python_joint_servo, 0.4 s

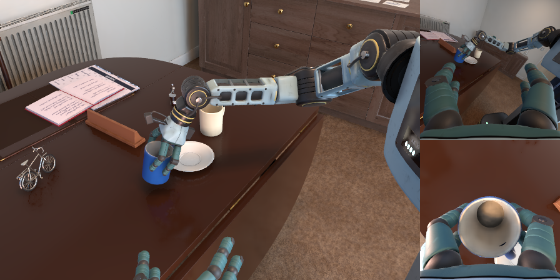R joints 6 49 -2 91 -128 64 -96, 539 -437 99, 51 7 -86, 14 -99 0, 59, tips 19 -38 130, 19 37 131, -19 42 131, -19 -42 131. L joints 45 20 -29 64 -59 94 -149, 504 44 296, -32 -95 -7, -89 27 38, 112, tips 19 66 131, 19 -66 131, -19 -66 131, -19 66 131. Torso joints 718. Camera 530 383 764, -13 -79 -60, -99 16 0
right.servo_j([0.111, 0.855, -0.040, 1.589, -2.230, 1.120, -1.678])
right.gripper.move(0.059)
right.move_thumb(0.019, -0.038, 0.130)
right.move_index(0.019, 0.037, 0.131)
right.move_middle(-0.019, 0.042, 0.131)
right.move_ring(-0.019, -0.042, 0.131)
left.servo_j([0.786, 0.351, -0.506, 1.113, -1.034, 1.639, -2.601])
left.gripper.move(0.112)
left.move_thumb(0.019, 0.066, 0.131)
left.move_index(0.019, -0.066, 0.131)
left.move_middle(-0.019, -0.066, 0.131)
left.move_ring(-0.019, 0.066, 0.131)
torso.move(0.718)

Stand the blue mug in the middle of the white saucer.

right.servo_j([-0.277, 0.892, 0.313, 1.754, -2.263, 1.117, -1.471])
right.gripper.move(0.039)
right.move_thumb(0.019, -0.025, 0.129)
right.move_index(0.019, 0.018, 0.129)
right.move_middle(-0.019, 0.016, 0.127)
right.move_ring(-0.019, -0.016, 0.128)
left.servo_j([0.786, 0.350, -0.507, 1.109, -1.034, 1.640, -2.603])
